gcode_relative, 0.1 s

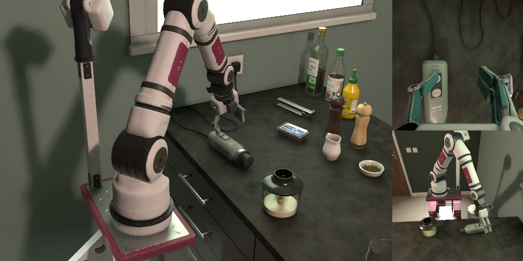R 684 345 85, 31 24 -92, 93 13 34, 87. Camera -156 -1077 960, 39 78 -48, 90 -44 2

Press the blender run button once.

G91 G1 X0.1 Y0.4 Z2.2 A0.0 B0.0 C0.0 S86.0
